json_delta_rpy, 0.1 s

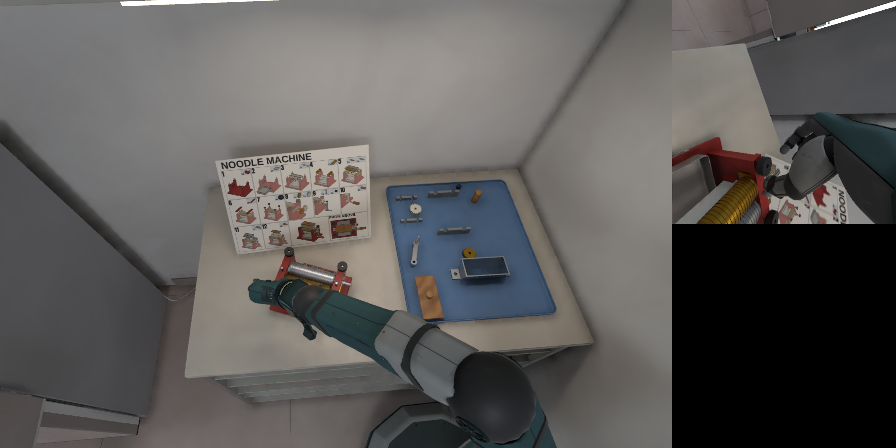R 686 159 157, 49 -35 -80, 58 81 0, 24, tips 15 20 124, 15 74 125, 6 43 74. Base. Camera 306 237 1012, 43 -31 -85, -58 -81 0

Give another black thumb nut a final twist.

{"arm": {"position": {"x": -0.6, "y": -2.3, "z": -5.5}}}
